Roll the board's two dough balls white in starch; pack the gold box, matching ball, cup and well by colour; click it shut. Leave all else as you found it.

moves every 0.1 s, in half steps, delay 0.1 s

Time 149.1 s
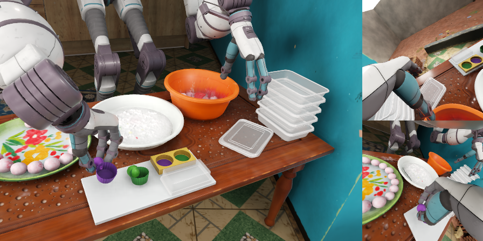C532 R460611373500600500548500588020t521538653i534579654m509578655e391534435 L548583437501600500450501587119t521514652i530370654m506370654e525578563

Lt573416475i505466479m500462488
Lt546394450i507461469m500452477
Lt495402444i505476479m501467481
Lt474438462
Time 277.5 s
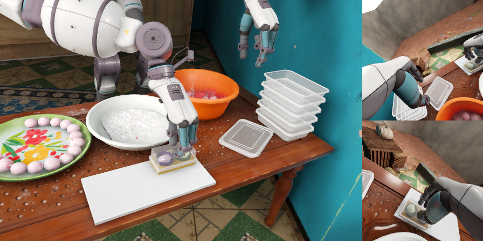C532 R505609392499600503548504412017t521539653i533575654m509577654e381532435 L555565445500600500451500587028t521475653i522409655m509446593e601512569

R496500504t500495500i501511501m500507501
R494476503t500492500i501516501m500512501
R492442503t500490500i500519500m499513500
R482416508t500489500i500510499m500510499e474462481
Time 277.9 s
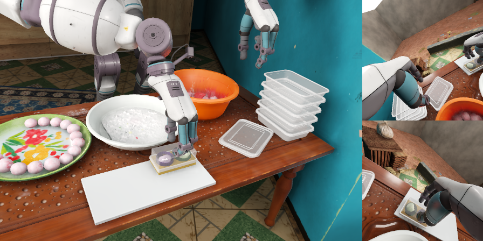C532 R504606393498600505548505412034t521533653i534588655m509586655e380531435 L555565444500600500451500587028t521475653i522409655m509446593e601512569

R462416517t500488500i500506499m500508499
R443428523t500488500i500504500m500508500
R430440527t500488500i500507500m500509500
R423448529i500506500m500507500
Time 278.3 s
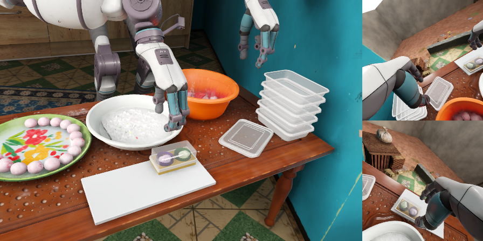C532 R495589397498600504548505412059t521519653i534598655m509598655e370524433 L555565445500600500451500587028t521475653i522409655m509446593e601512569

R426454529e425460506
R431460529
R441468524
R452474518
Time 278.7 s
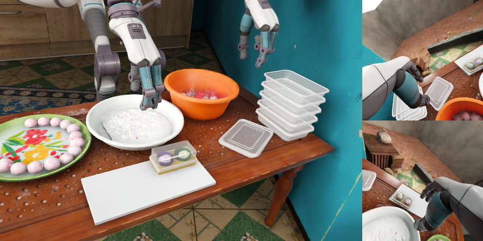C532 R480579403498600504548505412070t521513653i534603655m509603654e354516435 L555565445500600500451500587028t521475653i522409655m509446593e601512569

R473486511
hold
hold
hold
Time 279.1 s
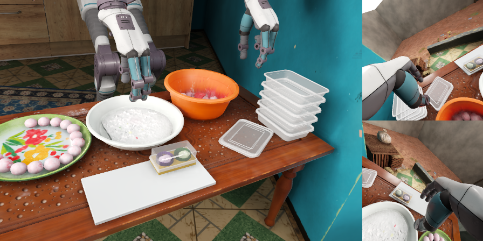C532 R475577405498600505548505412070t521513653i534603655m509603654e348513436 L555565445500600500451500587028t521475653i522409655m509446593e601512569

hold
hold
hold
R500500500
